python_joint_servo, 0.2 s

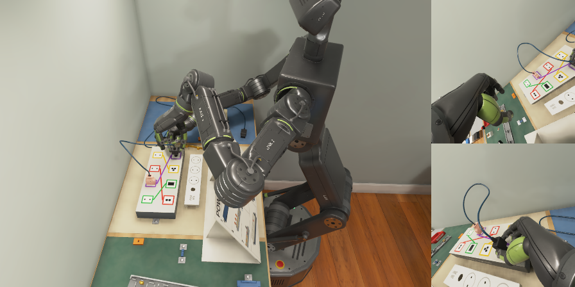R joints 36 9 -59 79 65 -28 40, 461 182 882, -29 84 -46, 95 32 -1, 10, tips 14 30 124, 15 65 125, 6 45 63, -10 43 56, -22 42 51. L joints 122 83 -97 134 75 -103 59, 348 378 1123, -16 18 -97, -94 -34 9, 29, tips 15 -16 124, 15 -77 125, 6 -44 74, -9 -40 66, -21 -39 59. Torso joints 460. Base. Camera -10 941 1768, 26 -67 -70, -93 -37 1
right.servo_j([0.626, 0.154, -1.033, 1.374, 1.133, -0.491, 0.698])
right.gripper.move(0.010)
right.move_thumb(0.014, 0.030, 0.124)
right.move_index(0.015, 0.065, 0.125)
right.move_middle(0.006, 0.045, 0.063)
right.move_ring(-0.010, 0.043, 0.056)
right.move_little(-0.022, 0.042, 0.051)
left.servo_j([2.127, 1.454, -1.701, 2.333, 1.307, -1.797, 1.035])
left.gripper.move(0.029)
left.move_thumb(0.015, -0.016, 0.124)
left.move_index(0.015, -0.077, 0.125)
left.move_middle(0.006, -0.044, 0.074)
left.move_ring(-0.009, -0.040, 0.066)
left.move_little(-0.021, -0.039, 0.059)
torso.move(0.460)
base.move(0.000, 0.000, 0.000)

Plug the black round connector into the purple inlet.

right.servo_j([0.625, 0.154, -1.032, 1.377, 1.129, -0.492, 0.701])
right.gripper.move(0.000)
right.move_thumb(0.016, 0.057, 0.113)
right.move_index(0.020, 0.037, 0.114)
right.move_ring(-0.011, 0.043, 0.056)
right.move_little(-0.021, 0.041, 0.052)
left.move_middle(0.006, -0.044, 0.075)
left.move_ring(-0.010, -0.041, 0.066)
